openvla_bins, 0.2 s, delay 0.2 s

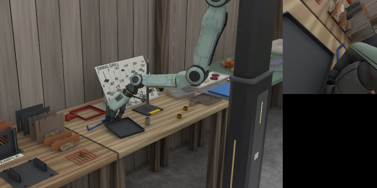R -150 149 2179, -17 82 55, -84 17 -52, 0, tips 20 44 149, 22 65 151, 8 52 90, -13 48 80. Base. Camera 887, 0 -94 -33

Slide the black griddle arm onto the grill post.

128 128 128 128 126 127 0 127 125 130 127 131 130 128 128 126 128 128 126 128 128 128
